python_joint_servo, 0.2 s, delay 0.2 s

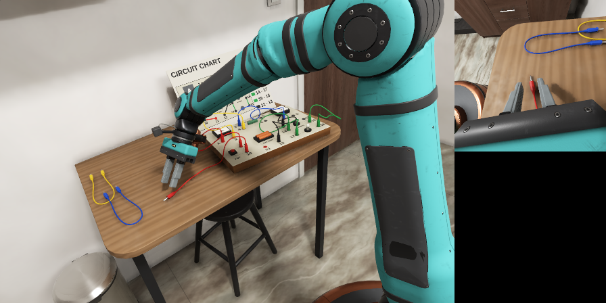R joints -34 10 110 42 71 67, 505 476 814, -40 49 -77, 78 63 0, 30. Base. Camera -186 347 1298, 85 -7 -52, -17 -97 -15
arm.servo_j([-0.600, 0.168, 1.914, 0.739, 1.233, 1.172])
arm.gripper.move(0.030)
base.move(0.000, 0.000, 0.000)

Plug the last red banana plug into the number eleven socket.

arm.servo_j([-0.599, 0.170, 1.920, 0.746, 1.227, 1.164])
